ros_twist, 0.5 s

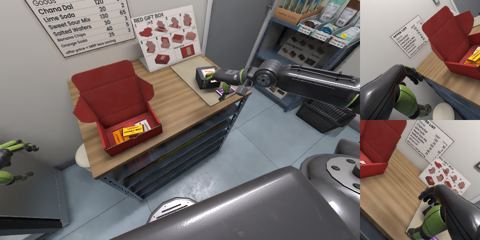R 479 -316 1002, 24 14 -96, 86 43 27, 74, tips 15 3 124, 21 90 126, 4 93 125, -13 92 121, -27 90 109. L 382 344 1017, 41 -10 -91, -88 23 -42, 57, tips 15 -11 125, 23 -83 126, 6 -83 125, -10 -40 66, -21 -39 59. Base. Head -20 54. Camera 90 -25 1434, 55 -20 -81, -34 -94 0

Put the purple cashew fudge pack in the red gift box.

right_twist: {linear: {x: 0.129, y: -0.201, z: -0.033}, angular: {x: -0.11, y: 0.28, z: -0.28}}
right_gripper: {position: 0.073}
right_thumb: {thumb_x: 0.000, thumb_y: -0.007, thumb_z: -0.002}
right_index: {index_x: 0.000, index_y: 0.005, index_z: -0.001}
right_middle: {middle_x: 0.001, middle_y: -0.004, middle_z: 0.000}
right_ring: {ring_x: 0.000, ring_y: 0.000, ring_z: 0.000}
right_little: {little_x: 0.000, little_y: 0.000, little_z: 0.000}
left_twist: {linear: {x: 0.001, y: 0.000, z: 0.000}, angular: {x: 0.00, y: 0.00, z: 0.00}}
left_gripper: {position: 0.057}
left_thumb: {thumb_x: 0.000, thumb_y: 0.000, thumb_z: 0.000}
left_index: {index_x: 0.000, index_y: 0.000, index_z: 0.000}
left_middle: {middle_x: 0.000, middle_y: 0.000, middle_z: 0.000}
left_ring: {ring_x: 0.000, ring_y: 0.000, ring_z: 0.000}
left_little: {little_x: 0.000, little_y: 0.000, little_z: 0.000}
cmd_vel: {linear: {x: 0.000, y: 0.000}, angular: {z: 0.000}}
head: {pan: 0.00, tilt: 0.00}
